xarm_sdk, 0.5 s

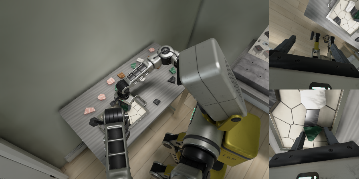R 477 -50 833, 0 0 -100, 100 -5 0, 58. L 339 218 1081, 0 0 -100, 0 -100 0, 110. Base. Camera 179 394 1766, 26 -51 -82, -89 -46 0
right.set_servo_cartesian([476.7, -49.6, 833.0, 179.9, 0.2, 87.1])
right.set_gripper_position(452)
left.set_servo_cartesian([339.5, 218.0, 1081.3, 180.0, 0.0, 0.1])
left.set_gripper_position(850)
base.move(0.0, 0.0, 0.0)

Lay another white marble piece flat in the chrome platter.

right.set_servo_cartesian([477.9, -69.7, 854.7, 179.9, 0.2, 87.6])
right.set_gripper_position(560)
